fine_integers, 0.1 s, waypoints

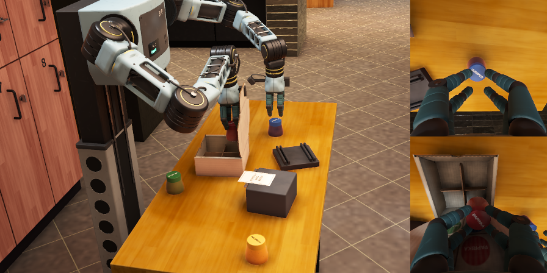R 335 24 131, 7 7 -100, -7 100 7, 21, tips 19 -19 130, 19 18 130, -19 18 130, -19 -18 130. L 436 225 92, 0 7 -100, -8 99 7, 20, tips 19 18 131, 19 -18 131, -19 -18 131, -19 18 131. Base. Camera 698 -1372 791, -28 85 -44, 96 28 -8
33544,2373,13061,-1054,30702,1066,2075,1924,-1858,12993,1857,1837,13006,-1857,1782,12980,-1857,-1824,13006,43595,22452,9197,-1185,31352,1100,1956,1859,1755,13099,1857,-1821,13085,-1857,-1791,13141,-1857,1771,13120,0,0,0

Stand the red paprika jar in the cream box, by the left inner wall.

33531,2381,12314,-1118,30734,1130,692,1890,-603,12572,1857,-313,12120,-1857,-154,12187,-1857,256,12117,43587,22440,9199,-1180,31354,1103,1986,1859,1844,13005,1857,-1931,13102,-1857,-1781,13146,-1857,1761,13125,33,75,6
